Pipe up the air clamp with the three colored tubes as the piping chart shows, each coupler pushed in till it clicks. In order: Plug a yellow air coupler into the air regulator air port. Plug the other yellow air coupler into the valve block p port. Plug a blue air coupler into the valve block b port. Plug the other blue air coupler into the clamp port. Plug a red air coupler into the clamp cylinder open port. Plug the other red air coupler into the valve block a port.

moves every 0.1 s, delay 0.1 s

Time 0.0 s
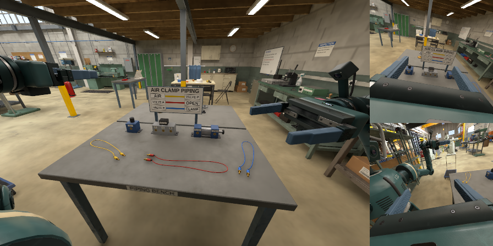C526 R545529308401511494494498600110e608580263 L424507346517508598598504482110e390574288 E519526

hold
R500497500 L500497500
R500490500e500490500 L500490500e500490500
R500482500e500482500 L500482500e501482500
R500477499e500477499 L500477500e501478500
R500479500e500479499 L500479500e501480500
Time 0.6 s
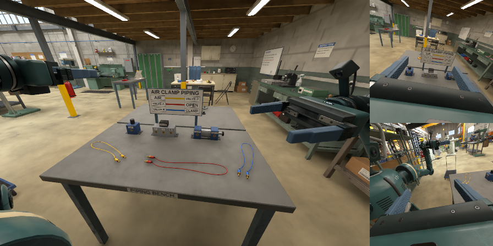C526 R545529308401511494494498600110e608581264 L424507346517508598598504482110e389575288 E519526

R500483500e500483499 L500484500e501484500
Re500492499 L500492500
R500498500 L500498500
hold
hold
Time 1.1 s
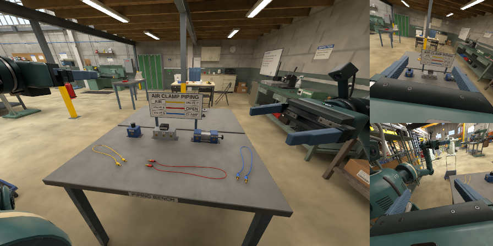C526 R545529308401511494494498600110e608580263 L424508346517508598598504482110e390574288 E519526

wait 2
B502503501
B505507503
B508512504
B511516506
B514520507
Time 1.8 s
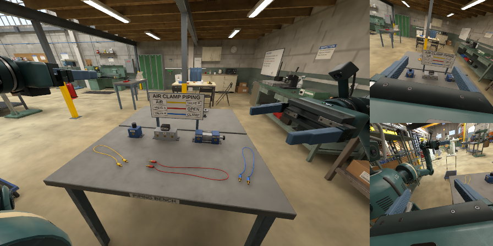C526 R545529308401511494494498600110e608580264 L424507346517508598598504483110e389574288 E519526

B516523508
B518526509
B520530511
B522533512
B523535512
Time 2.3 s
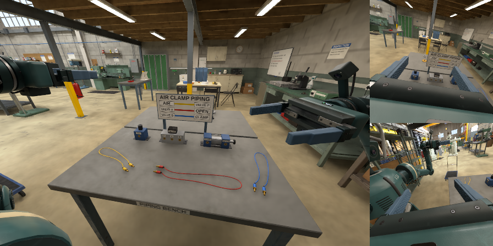C526 R545529308401511494494498600110e608580264 L424507346517508598598504482110e389574289 E519526

B524536513
B526539514
B527540514
B527540514
B527540514
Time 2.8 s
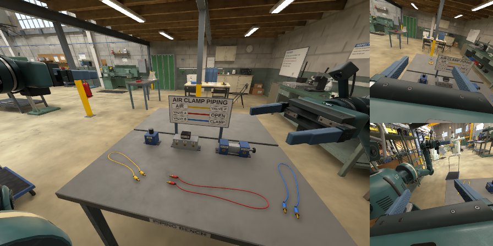C526 R545529308401511494494498600110e608580263 L424508346517508598598504482110e390574288 E519526

B527540514
B527540514
B526538514
B525537513
B523535512
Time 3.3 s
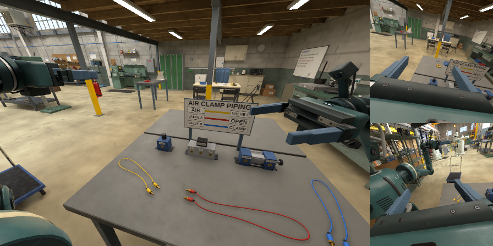C526 R545529308401511494494498600110e607580266 L424508346517508598598504482110e388574290 E519526

B521532511
B520529511
B518526510
B516523509
B513520507
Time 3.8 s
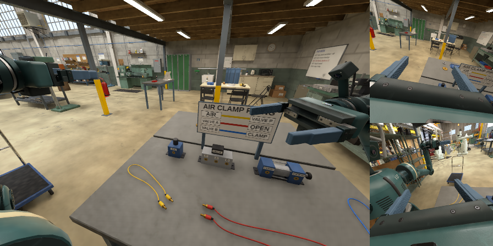C526 R545529308401511494494498600110e607580265 L424508346517508598598504482110e389574289 E519526

B511516505
B508511504
B505507503
hold
hold
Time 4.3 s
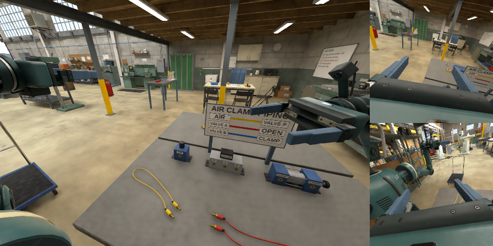C526 R545529308401511494494498600110e608580263 L424508346517508598598504482110e390574288 E519526

hold
hold
hold
hold
hold
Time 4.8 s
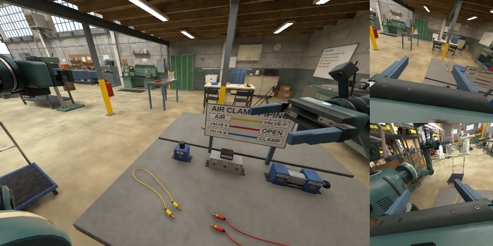C526 R545529308401511494494498600110e608580263 L424507346517508598598504482110e390574288 E519526

E499501
E484516
E457541
E428568
E414582
E423573
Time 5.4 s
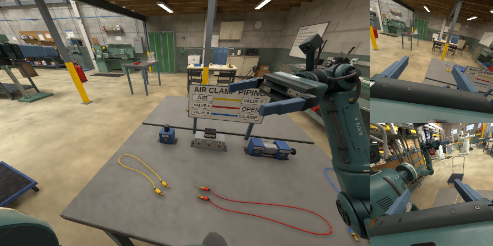C536 R530525315403511477476498597110e600576282 L404503331500508600600504500110e380570268 E509536

E450548
hold
hold
hold
hold
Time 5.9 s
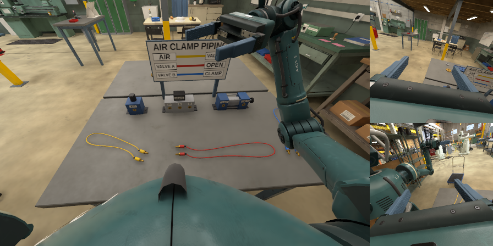C548 R510520321411511456456498590110e586572304 L384499309478508597598504522110e374566243 E496548

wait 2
L504507502499504501460
L509515504497509503460
L514525507495514505460
L518532509494518506460
L522539510493521507460
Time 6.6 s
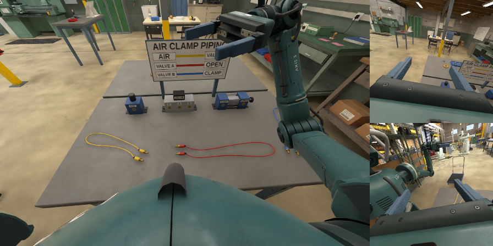C548 R510520321411511456456498590110e586571304 L387505310489511599599509510091e377571244 E496548

L524543510492523508460
L525545510492525508460
L524545509492525508500
L524545509492525508500
L524545508491525508500
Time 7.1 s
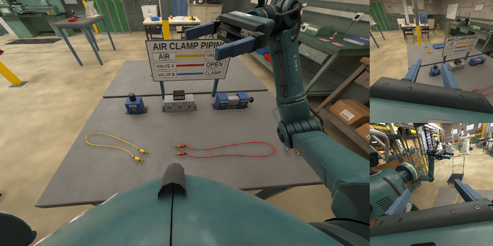C548 R510520321411511456456498590110e586571304 L399527316527525593592520468046e386586244 E496548

L523545508491524508500e508509500
L523546507492525509500
L523545507492525509500
L522544506492524508500
L521544506492524508500e494493500
